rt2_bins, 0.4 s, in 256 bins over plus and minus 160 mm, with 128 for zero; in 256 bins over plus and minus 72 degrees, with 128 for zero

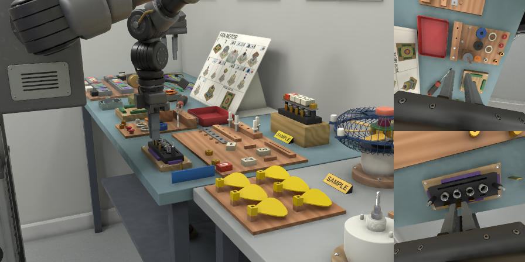R 310 0 918, 0 0 -100, 8 -100 0, 11. L 450 350 1074, 0 0 -100, -100 0 0, 21. Base. Camera 69 -1175 1274, 28 92 -28, 95 -30 -3

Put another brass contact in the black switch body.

0 128 128 123 128 128 128 255 128 128 128 128 128 128 207 128 128 128
